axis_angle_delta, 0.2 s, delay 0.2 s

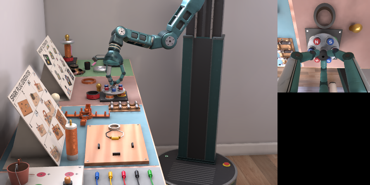R 411 -379 885, 0 0 -100, -99 12 0, 23, tips 0 -22 151, 16 9 150, -17 10 150. Base. Camera 2236 277 1470, -91 -26 -31, -28 96 1

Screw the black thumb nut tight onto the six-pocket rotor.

position: 0.1 0.0 0.1; rotation: 0.00 -0.01 -1.00 24.2; gripper: 2.3; thumb: 0.0 -0.2 0.0; index: 0.1 0.0 0.0; middle: -0.1 0.0 0.0
base: 0.0 0.0 0.0
